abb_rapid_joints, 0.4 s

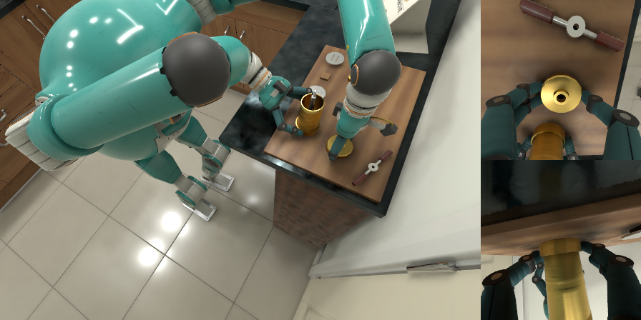R joints 149 6 -106 105 62 -88 56, 458 144 853, 84 -3 -54, 10 99 10, 65, tips 0 -38 145, 12 37 149, -12 52 147. L joints 126 57 -89 91 -77 82 -35, 560 118 849, 1 0 -100, -8 -100 0, 55, tips 0 38 145, 12 -35 146, -12 -35 146. Torso joints 345. Base. Camera 552 -244 1407, -31 33 -89, 86 50 -11
T_ROB_R: MoveAbsJ [149.4,5.6,-106.5,105.1,61.8,-88.4,56.4], vmax, fine, tool0;
T_ROB_R: g_MoveTo 64.8;
T_ROB_R: Set_thumb [0.0,-37.7,145.0];
T_ROB_R: Set_index [11.5,36.7,148.6];
T_ROB_R: Set_middle [-11.5,51.7,146.7];
T_ROB_L: MoveAbsJ [125.9,56.5,-89.2,90.6,-77.1,81.9,-34.5], vmax, fine, tool0;
T_ROB_L: g_MoveTo 55.4;
T_ROB_L: Set_thumb [0.0,37.8,145.1];
T_ROB_L: Set_index [11.5,-34.7,146.4];
T_ROB_L: Set_middle [-11.5,-34.6,146.1];
Set_torso [345.2];
Set_base [0.0,0.0,0.0];

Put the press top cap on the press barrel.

T_ROB_R: MoveAbsJ [149.4,5.6,-106.5,105.1,61.8,-88.4,56.3], vmax, fine, tool0;
T_ROB_R: g_MoveTo 50.0;
T_ROB_R: Set_thumb [0.0,-26.8,143.4];
T_ROB_R: Set_index [11.5,20.1,146.1];
T_ROB_R: Set_middle [-11.5,51.6,146.5];
T_ROB_L: MoveAbsJ [127.6,56.9,-88.3,90.0,-75.7,84.1,-33.4], vmax, fine, tool0;
T_ROB_L: g_MoveTo 40.4;
T_ROB_L: Set_thumb [0.0,9.2,137.1];
T_ROB_L: Set_index [11.5,-11.2,140.5];
T_ROB_L: Set_middle [-11.5,-13.1,141.1];
